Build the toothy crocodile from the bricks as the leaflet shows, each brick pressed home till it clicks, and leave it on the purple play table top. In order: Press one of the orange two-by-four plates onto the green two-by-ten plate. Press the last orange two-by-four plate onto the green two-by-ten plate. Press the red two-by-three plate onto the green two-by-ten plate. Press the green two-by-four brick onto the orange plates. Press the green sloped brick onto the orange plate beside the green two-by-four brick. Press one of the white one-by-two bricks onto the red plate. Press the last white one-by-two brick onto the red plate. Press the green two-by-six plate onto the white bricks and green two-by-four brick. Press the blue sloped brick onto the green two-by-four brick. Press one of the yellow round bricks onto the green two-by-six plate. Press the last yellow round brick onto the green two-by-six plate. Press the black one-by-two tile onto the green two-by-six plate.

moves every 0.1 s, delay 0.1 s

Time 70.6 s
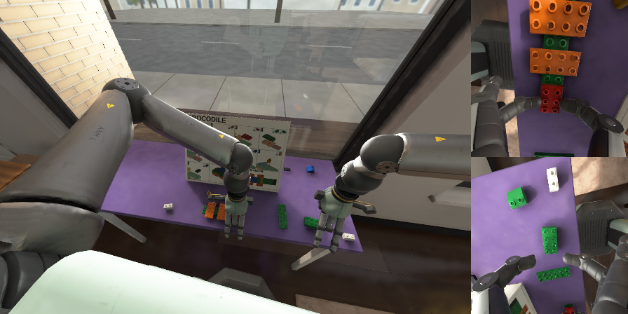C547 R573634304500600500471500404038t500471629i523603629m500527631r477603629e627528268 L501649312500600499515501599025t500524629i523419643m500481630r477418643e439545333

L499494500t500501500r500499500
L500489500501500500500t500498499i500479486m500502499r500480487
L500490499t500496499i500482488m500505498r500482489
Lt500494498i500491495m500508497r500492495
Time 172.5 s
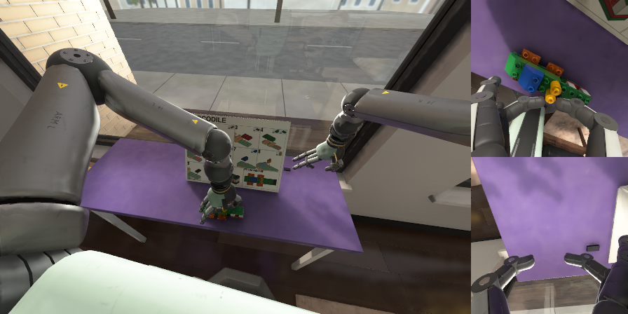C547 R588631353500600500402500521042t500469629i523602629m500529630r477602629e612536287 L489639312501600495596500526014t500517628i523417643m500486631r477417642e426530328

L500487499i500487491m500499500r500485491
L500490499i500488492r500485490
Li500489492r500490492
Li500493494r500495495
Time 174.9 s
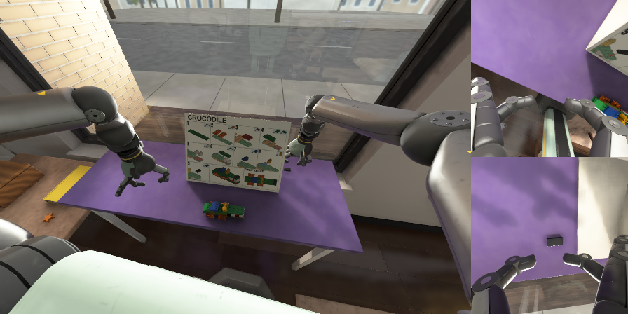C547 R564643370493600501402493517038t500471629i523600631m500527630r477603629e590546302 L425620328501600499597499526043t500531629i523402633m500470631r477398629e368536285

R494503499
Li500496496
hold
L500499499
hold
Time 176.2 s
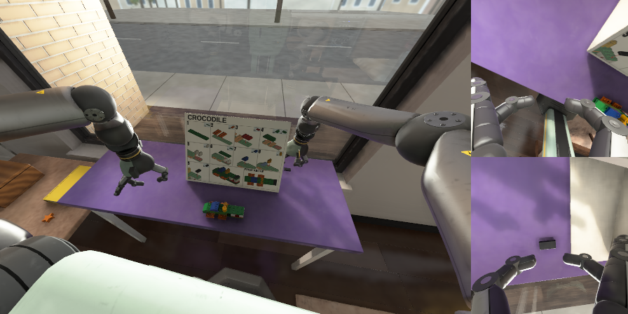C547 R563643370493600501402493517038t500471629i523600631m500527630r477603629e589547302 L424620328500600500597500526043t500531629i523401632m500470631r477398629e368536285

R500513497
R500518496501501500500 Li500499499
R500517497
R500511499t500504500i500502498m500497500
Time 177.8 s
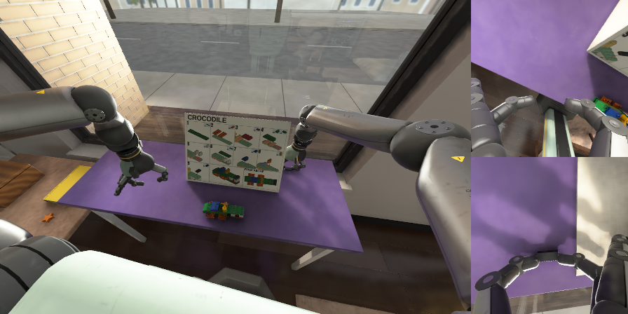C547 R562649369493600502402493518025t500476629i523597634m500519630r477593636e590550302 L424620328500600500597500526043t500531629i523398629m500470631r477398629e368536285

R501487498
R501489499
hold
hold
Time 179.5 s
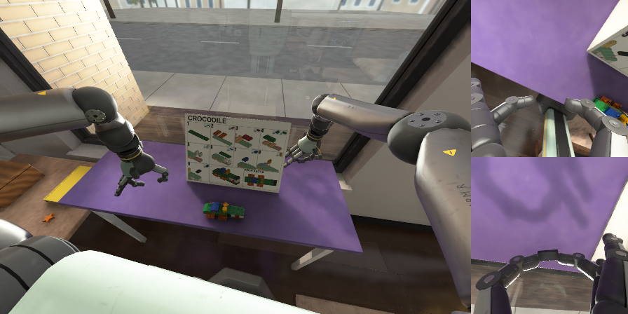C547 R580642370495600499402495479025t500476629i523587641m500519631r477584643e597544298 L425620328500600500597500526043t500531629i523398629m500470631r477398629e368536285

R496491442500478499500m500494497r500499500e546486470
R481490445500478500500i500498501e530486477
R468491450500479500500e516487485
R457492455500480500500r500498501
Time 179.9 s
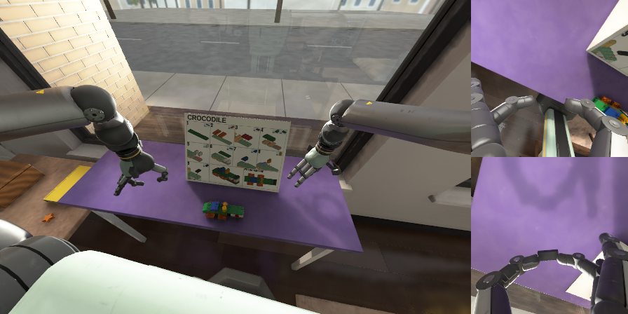C547 R575638347496600499414496449025t500476629i523583642m500519631r477583642e613537287 L424620328500600500597500526043t500531629i523398629m500470631r477398629e367536286

R450493461499481499500
R445494465499480499500
R444494468500480500500
R444494471500481500500e472493517
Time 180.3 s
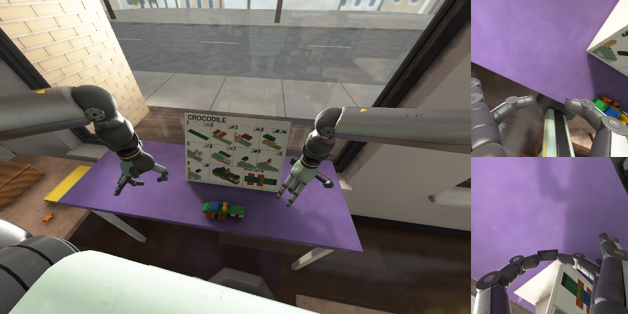C547 R554635331498600498433497426025t500476629i523583643m500519631r477582643e607534290 L424619328500600500597500526043t500531629i523398629m500470631r477398629e368536286

R442495473500480500500e465493520
R441496476500479500500e459495521
R442497478500480500500e455497520
R445499480500481500500e455500518
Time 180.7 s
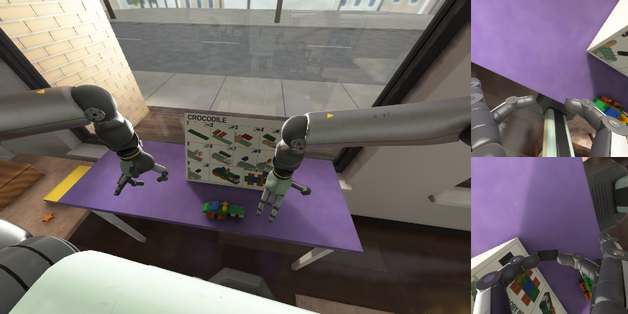C547 R532634321499600498455498411025t500476629i523583643m500519631r477582643e595531297 L424619328500600500597500526043t500531629i523398629m500470631r477398629e368536286

R452501483501483501500e458502514
R461504487501486501500e464502510
R471507490500489500500
R482510493500493500500
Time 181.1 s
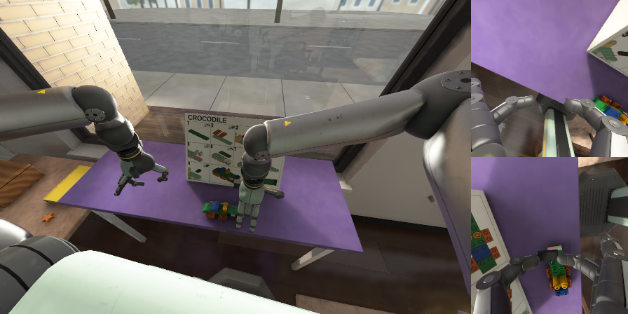C547 R509635313500600499481499402025t500476629i523583643m500519631r477582643e574532304 L425620328500600500597500526043t500531629i523398629m500470631r477398629e368536286

R492512496
R499508499
R501503499
hold
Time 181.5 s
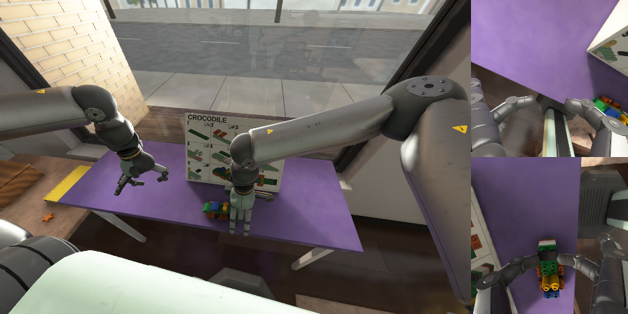C547 R505639312500600499485499401025t500476629i523583643m500519631r477582643e571534305 L425619328500600500597500526043t500531629i523398629m500470631r477398629e368535286

hold
R500502499
R500504500
R500504500
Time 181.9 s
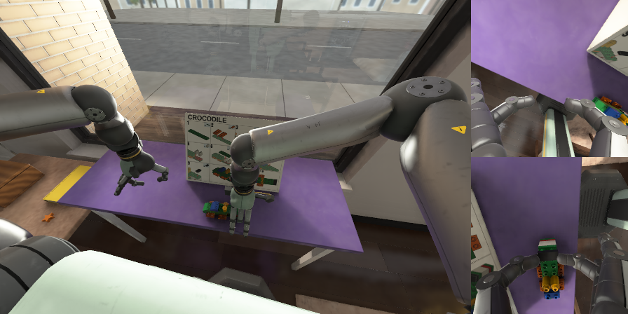C547 R505640312500600499485499401025t500476629i523583643m500519631r477582643e571535305 L425619328500600500597500526043t500531629i523398629m500470631r477398629e368535286

R500502500
R500502499
R501502499
hold
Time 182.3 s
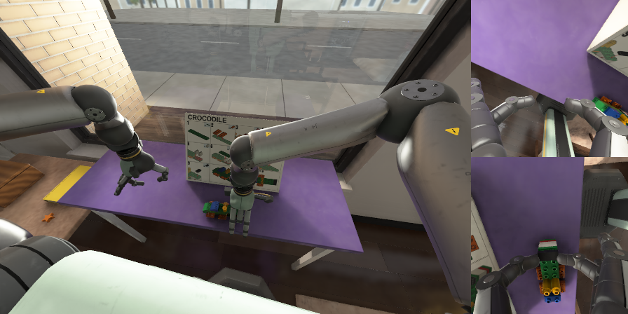C547 R505641312500600499485499401025t500476629i523583643m500519631r477582643e571536305 L425619328500600500597500526043t500531629i523398629m500470631r477398629e368536286

hold
R501503499t500505498m500493497
R500505499t500507497m500489495
R500505499t500508496i500498501m500488494r500498501
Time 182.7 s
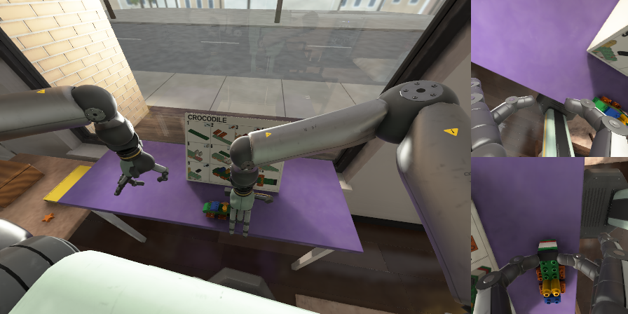C547 R505641312500600499485499401025t500476629i523583643m500519630r477582643e571536306 L425619328500600500597500526043t500531629i523398629m500470631r477398629e368536286

R500505499t500508497i500497501r500497501
R500506499i500496502m500488495
Rr500497501
R500502499500499500500
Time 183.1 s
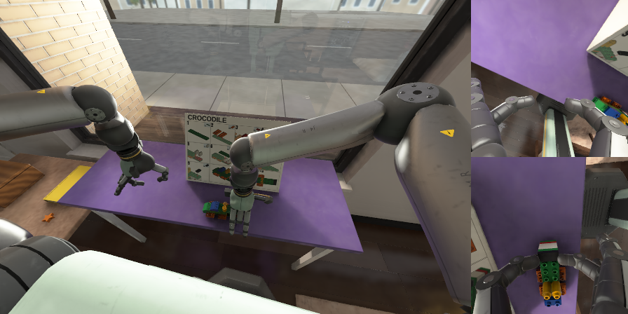C547 R505642313500600499485499401025t500476628i523580644m500519630r477579644e570537306 L425619329500600500597500526043t500531629i523398629m500470631r477398629e368536286

R500501499t500506498m500490497
R500500499t500502499m500497499r500501500
Rt500499500i500501499m500500499
Rm500501500
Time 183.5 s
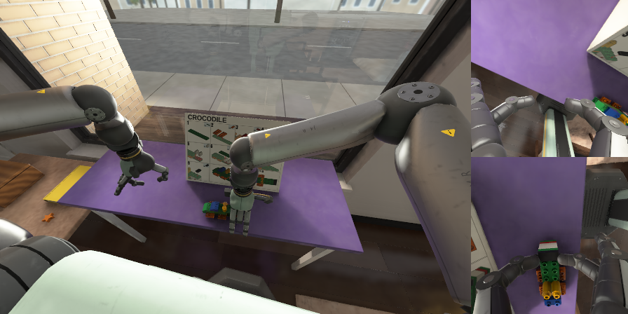C547 R505642313500600499486499401026t500476628i523579644m500520630r477580644e571536306 L425619328500600500597500526043t500531629i523398629m500470631r477398629e368535286

Rt500498500
Rm500502500
R501499498
R501493499t500499500
R501487499
R501489499t500501500i500509496m500501500r500509495
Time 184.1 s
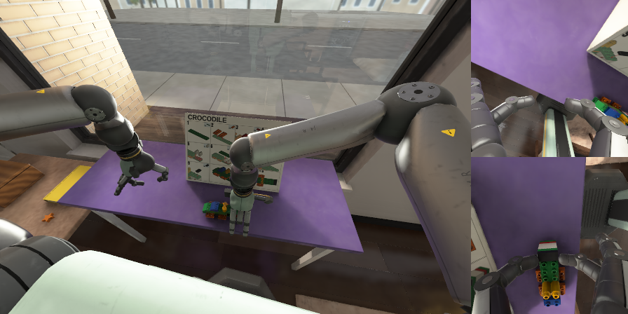C547 R505640312500600499486499401029t500474628i523579644m500521630r477579644e571535305 L425619328500600500597500526043t500531629i523398629m500470631r477398629e368535286

Ri500513493m500502501r500514492
Ri500514492r500516490
Ri500513491r500515490
R500498499t500498500i500511492m500502500r500510492
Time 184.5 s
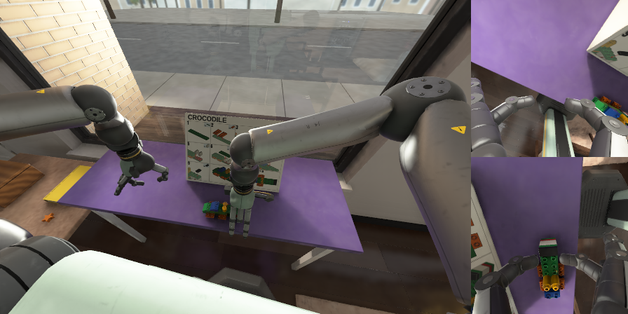C547 R505639312500600499486499401030t500475628i523592637m500523630r477593636e571534305 L425619328500600500597500526043t500531629i523398629m500470631r477398629e368535286

R500491499t500495500i500508494m500505500r500506495
R501483499t500491501m500508500r500502498
R504479498t500489505i500502498m500511505r500504496
R507478496t500489508m500511508r500504496
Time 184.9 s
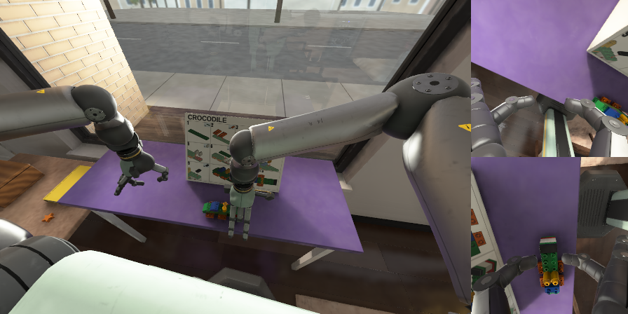C547 R505635312500600499486499401037t500472629i523601631m500527630r477599633e572532304 L425619328500600500597500526043t500531629i523398629m500470631r477398629e368535286

R512479493i500501499
R517480492
R522481489t500498502e523485490
R526482487e526486488
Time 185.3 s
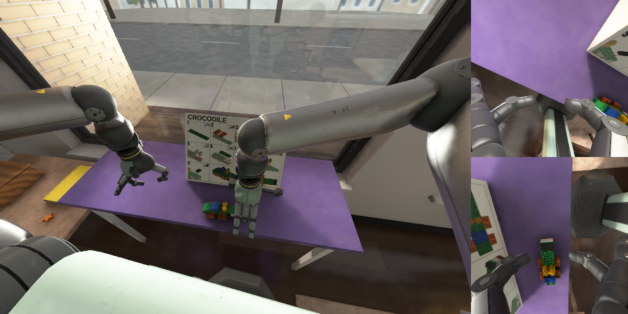C547 R511625310499600499486499401059t500461636i523602629m500538638r477598633e581525300 L425619328500600500597500526043t500531629i523398629m500470631r477398629e368535286

R531482485r500504496e531487485
R533484485500500500500e533489483
R534485484
R533487484
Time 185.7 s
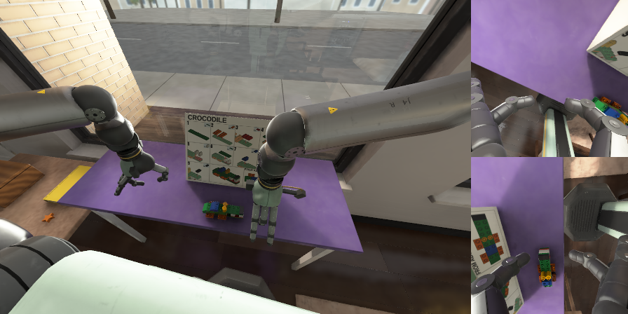C547 R524618304499600500486500401060t500460637i523602629m500538638r477598633e595520293 L425620328500600500597500526043t500531629i523398629m500470631r477398629e368536286

R527490486r500504496
R519493491
R510496495
hold
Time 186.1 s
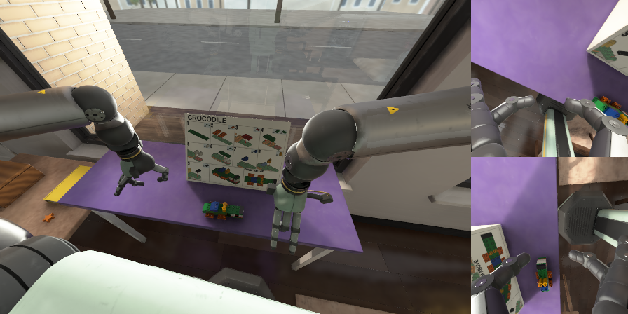C547 R534614299499600500486500401060t500461637i523602629m500538638r477598633e604519287 L424620329500600500597500526043t500531629i523398629m500470631r477398629e368536286

Rr500506494
hold
Rr500504496
Rr500504496
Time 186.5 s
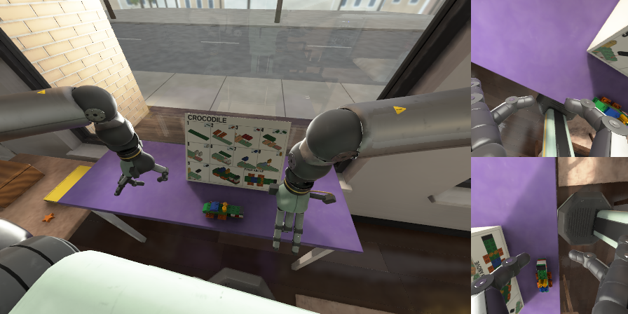C547 R535614299500600500486500401059t500461637i523602629m500538638r477599632e604518287 L425620328500600500597500526043t500531629i523398629m500470631r477398629e368536286

hold
Rr500504496
hold
R501499499
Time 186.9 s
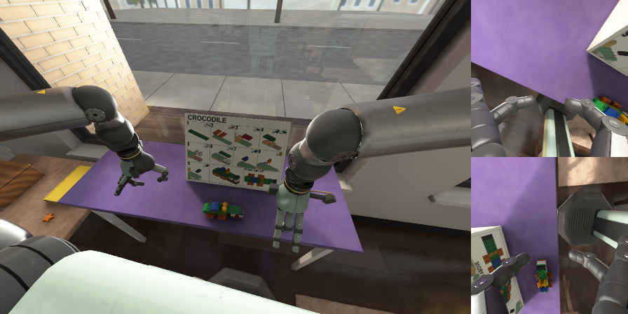C547 R535614299500600500486500401059t500461637i523602629m500538638r477598633e604518287 L425620328500600500597500526043t500531629i523398629m500470631r477398629e368536286

hold
Rr500504496
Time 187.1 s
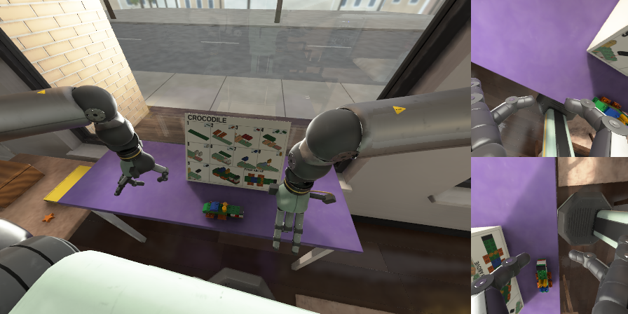C547 R535614299500600500486499401059t500461637i523602629m500538638r477598633e604518287 L425620328500600500597500526043t500531629i523398629m500470631r477398629e368536286

hold
hold
hold
Rr500504496
hold
hold
hold
Rr500504496
hold
hold
hold
hold
Rr500504496
hold
hold
hold
Rr500504497
hold
hold
Rr500504496
hold
Rr500504497
hold
hold
Rr500501499
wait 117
done
